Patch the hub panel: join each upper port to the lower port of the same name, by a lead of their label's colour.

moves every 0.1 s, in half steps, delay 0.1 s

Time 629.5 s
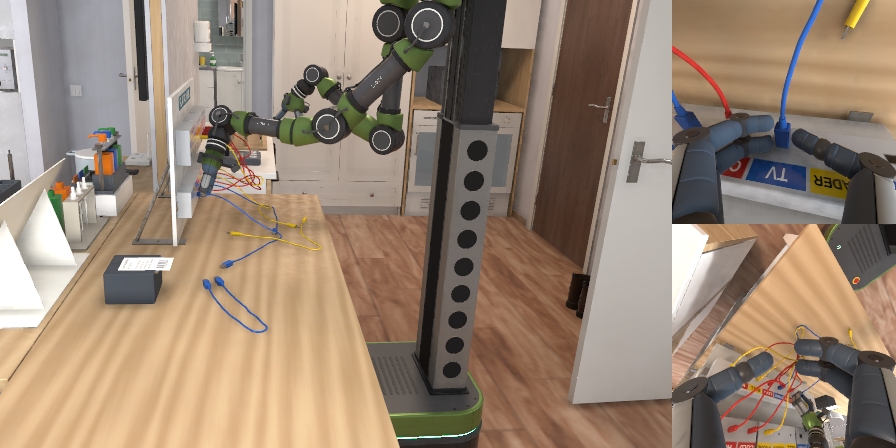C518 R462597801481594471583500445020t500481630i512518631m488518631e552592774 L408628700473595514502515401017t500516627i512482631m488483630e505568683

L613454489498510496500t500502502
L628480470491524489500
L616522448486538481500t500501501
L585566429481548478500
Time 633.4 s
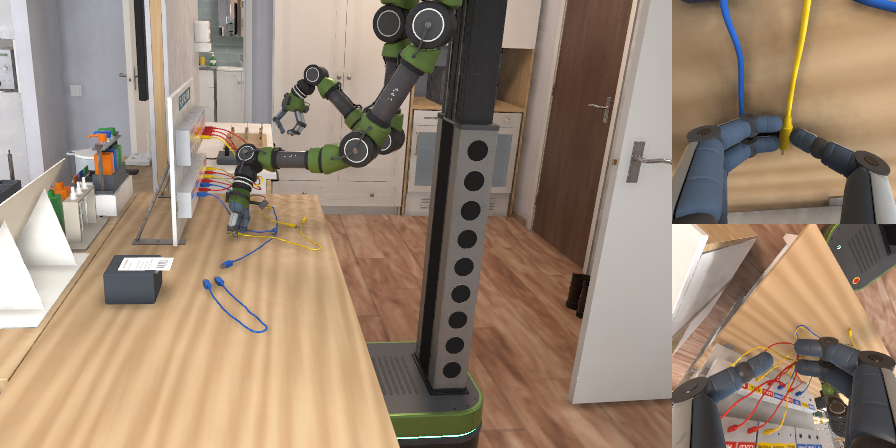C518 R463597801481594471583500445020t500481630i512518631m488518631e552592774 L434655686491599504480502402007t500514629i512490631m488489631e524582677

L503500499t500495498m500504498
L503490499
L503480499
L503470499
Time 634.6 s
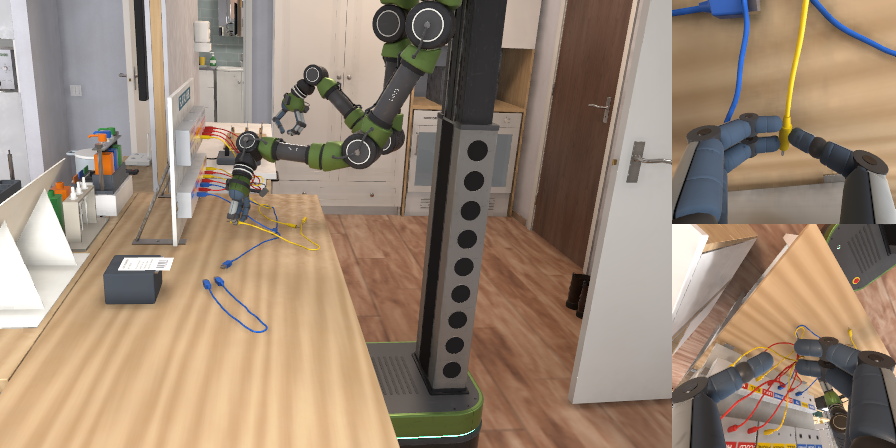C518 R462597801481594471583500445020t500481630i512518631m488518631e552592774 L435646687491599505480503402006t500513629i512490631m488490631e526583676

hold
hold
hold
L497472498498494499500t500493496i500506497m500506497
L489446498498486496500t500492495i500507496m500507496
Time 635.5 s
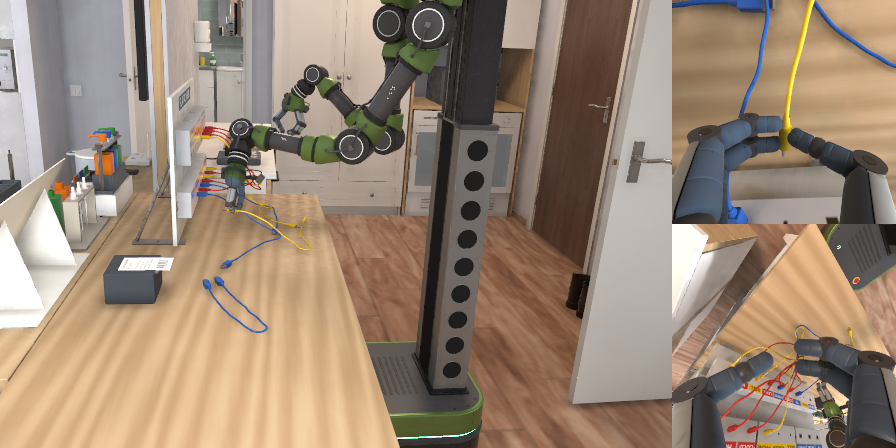C518 R463597800481594471583500445020t500481630i512518631m488518631e552592774 L431635686493600502493502400005t500512628i512490631m488490630e519579678

L427466505497472493500t500495498m500504498
L441486502i500505497
L462496499
L477500499t500494497
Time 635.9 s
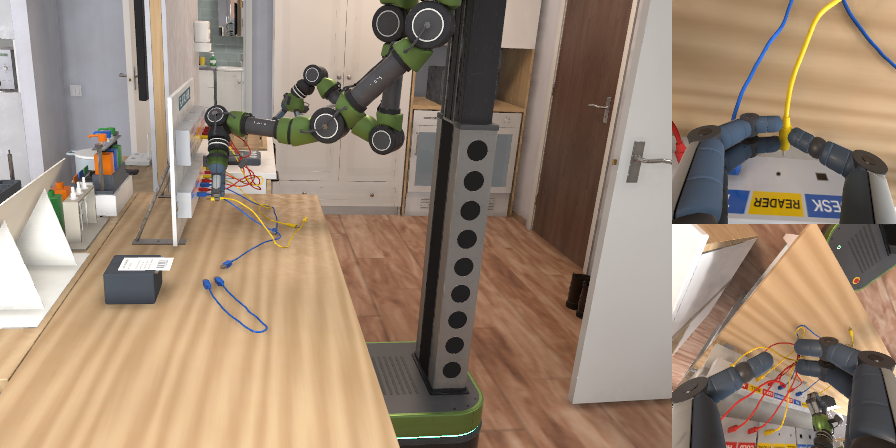C518 R462597801481594471583500445020t500481630i512518631m488518631e552592774 L419628688498600499512500401005t500512629i512490631m488490630e502565682

hold
hold
hold
L501498498
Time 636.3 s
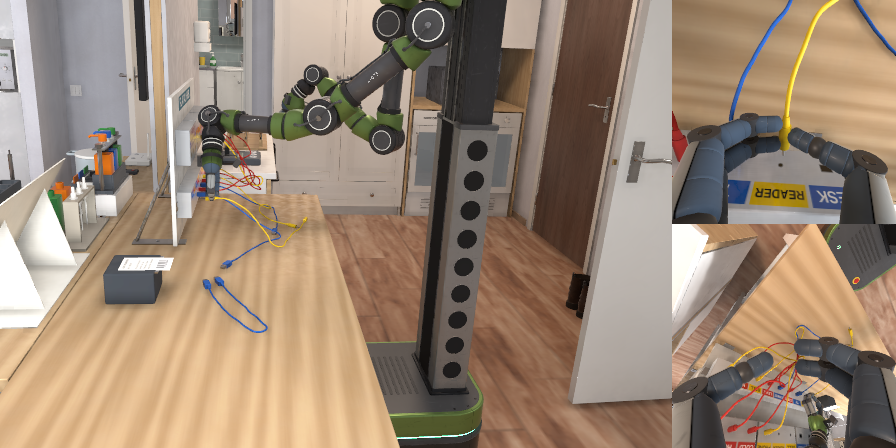C518 R463597801481594471583500445020t500481630i512518631m488518631e552592774 L416629688498600499513499401005t500512629i512490631m488490630e498561683

hold
hold
L497498498501504503500t500491495i500508496m500507497
L492496497502506504500t500490493i500509495m500508496
L487496498501506506500
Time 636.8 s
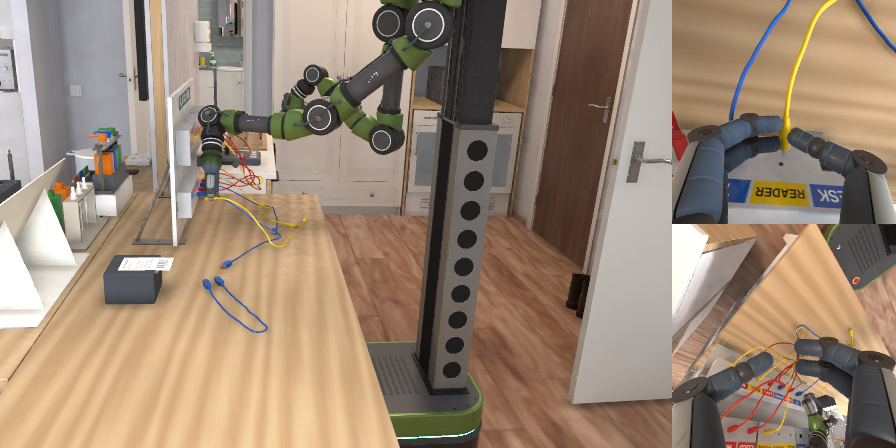C518 R462597801481594471583500445020t500481630i512518631m488518631e552592774 L415629688497600499512500401004t500512628i512490631m488490630e498561683

L485496497501506506500t500490494
L488500497
L489502498
L492504497
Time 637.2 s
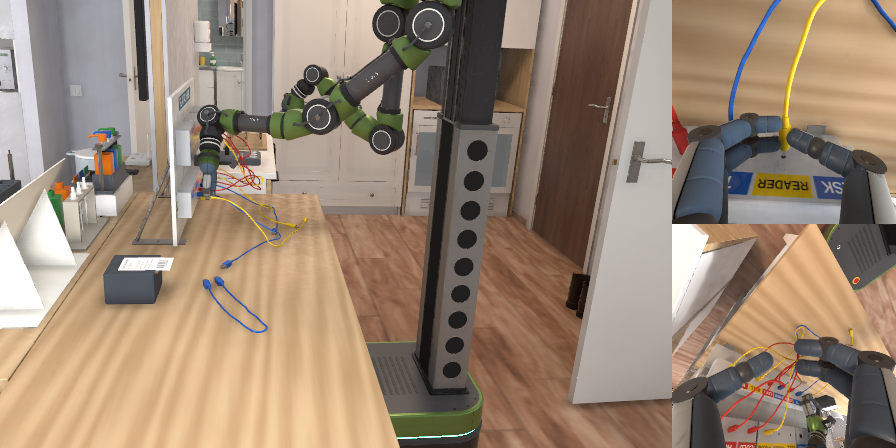C518 R462597801481594471583500445020t500481630i512518631m488518631e552592774 L413628687495600500509500400004t500511627i512490631m488490630e497561683

L494504498
L497502498
L499502497499500502500
L498500496
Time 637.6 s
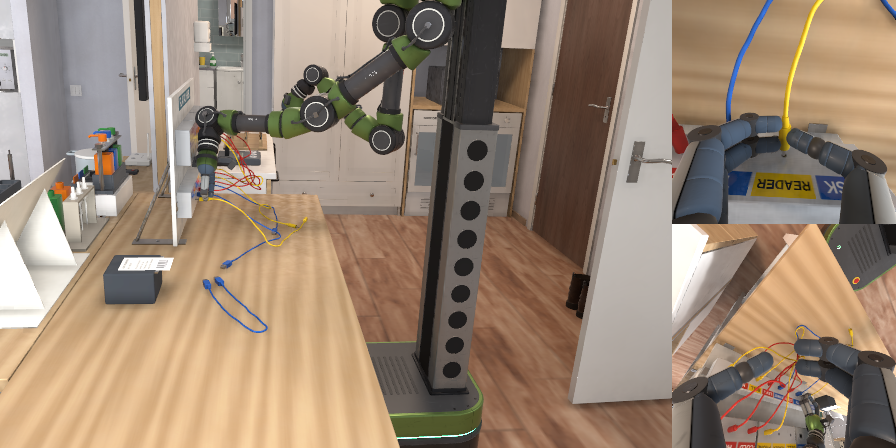C518 R462597801481594471583500445020t500481630i512518631m488518631e552592774 L411629687495600500509500400004t500511627i512490631m488490630e496559683

L497498498499500504500
L494496498
L492496497501500506500
Lt500490494i500511494m500510495
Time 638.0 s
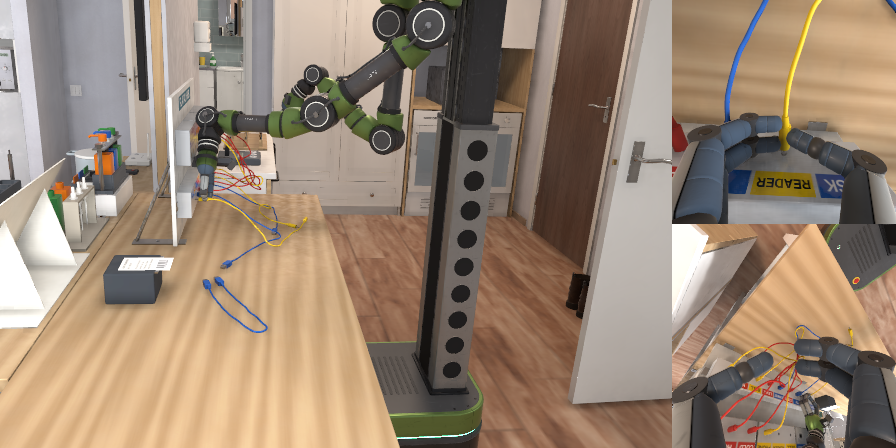C518 R463597801481594471583500445020t500481630i512518631m488518631e552592774 L411629687493600500509500400004t500511627i512490631m488490630e496559683

Lt500488493i500512493m500511494
Lt500487492i500513492m500512493
hold
hold
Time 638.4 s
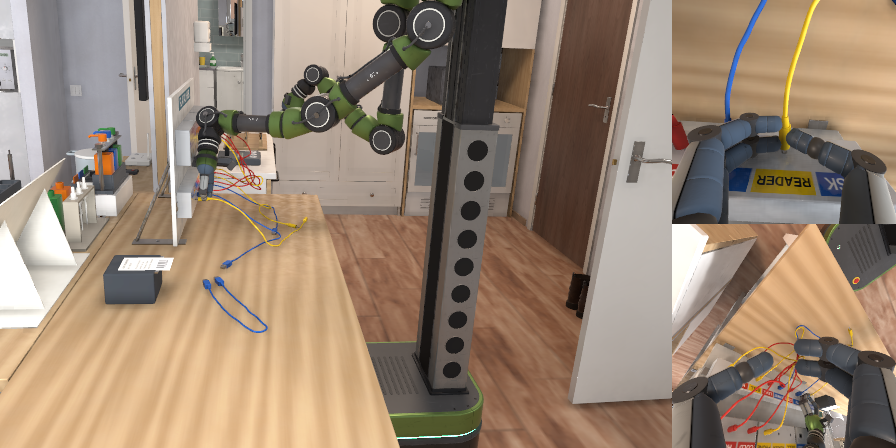C518 R463597801481594471583500445020t500481630i512518631m488518631e552592774 L410629687492600500509501400003t500511627i512490631m488491631e496560683

Lt500482486i500518488m500517488
L496498495t500480485i500520487m500518487
L489498495499500504500m500519487
L478496493498500506500i500520486
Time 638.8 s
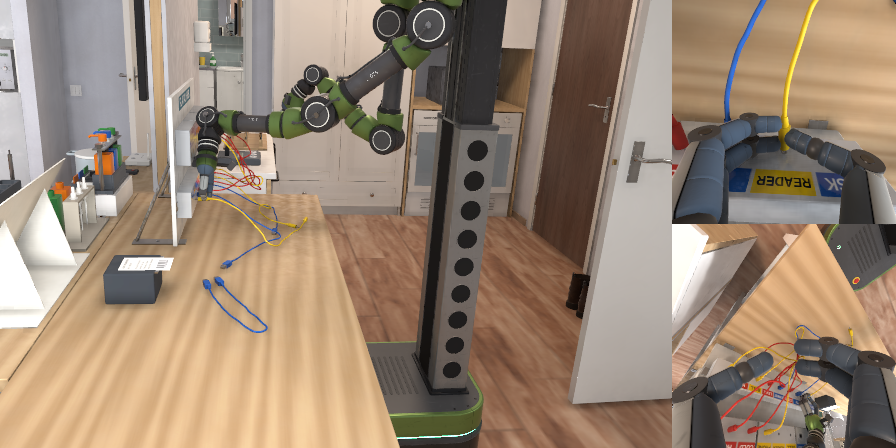C518 R463597801481594471583500445020t500481630i512518631m488518631e552592774 L410629687491600500509501400002t500509626i512490631m488490631e496560683

L476496493498500506500m500519486
L474494495
L476494493t500481485i500519487m500518487
L482494495501500503500
